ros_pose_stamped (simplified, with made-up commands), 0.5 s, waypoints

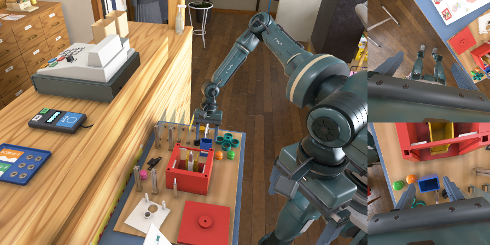R 245 -494 108, 15 22 -96, 83 -55 0, 64. L 406 94 448, 0 0 -100, 0 -100 0, 110. Base. Camera 717 275 876, -34 -72 -61, -91 42 1
right_pose: {position: {x: 0.2454, y: -0.4939, z: 0.1081}, orientation: {x: -0.873, y: -0.469, z: -0.120, w: 0.064}}
right_gripper: {position: 0.0638}
left_pose: {position: {x: 0.4058, y: 0.0942, z: 0.4483}, orientation: {x: 1.000, y: 0.001, z: 0.000, w: 0.000}}
left_gripper: {position: 0.1100}
base: {forward: 0.0000, left: 0.0000, turn_left: 0.000}

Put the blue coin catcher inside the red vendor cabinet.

right_pose: {position: {x: 0.2428, y: -0.4972, z: 0.0819}, orientation: {x: -0.873, y: -0.468, z: -0.120, w: 0.065}}
right_gripper: {position: 0.0238}
left_pose: {position: {x: 0.4058, y: 0.0940, z: 0.4483}, orientation: {x: 1.000, y: 0.001, z: 0.000, w: 0.000}}
base: {forward: 0.0000, left: -0.0001, turn_left: 0.000}
